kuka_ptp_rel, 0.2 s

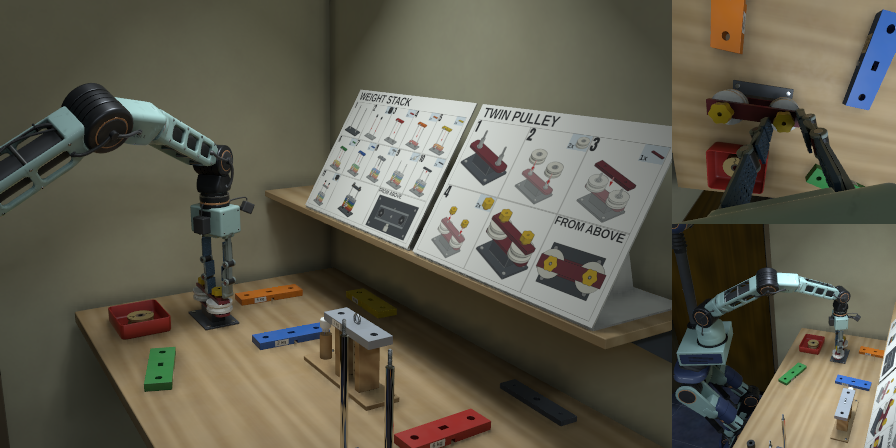R joints 21 54 39 72 -34 65 -165, 642 9 94, 0 0 -100, 9 -100 0, 41. Torso joints 310. Camera -325 -1220 628, 72 65 -25, 67 -74 0

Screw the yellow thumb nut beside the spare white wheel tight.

PTP_REL {A1 -0.02, A2 0.08, A3 0.01, A4 -0.21, A5 0.06, A6 0.20, A7 -0.34}
